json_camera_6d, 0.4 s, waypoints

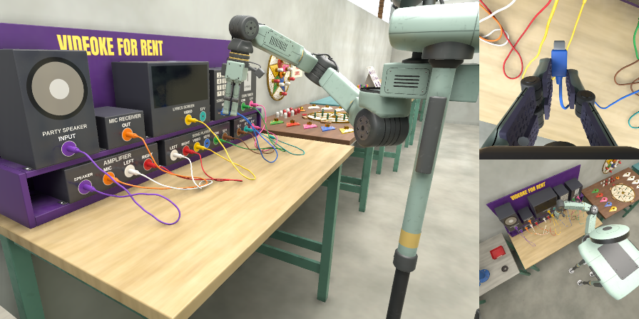R -27 -163 1042, -16 93 33, 22 -29 93, 16. Base. Camera 369, 1 -95 -31
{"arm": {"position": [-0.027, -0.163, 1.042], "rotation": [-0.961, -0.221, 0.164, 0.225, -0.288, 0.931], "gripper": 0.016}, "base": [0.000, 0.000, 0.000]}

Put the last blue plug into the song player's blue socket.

{"arm": {"position": [-0.059, -0.096, 1.162], "rotation": [-0.848, -0.310, 0.431, 0.511, -0.259, 0.820], "gripper": 0.000}, "base": [0.000, 0.000, 0.000]}
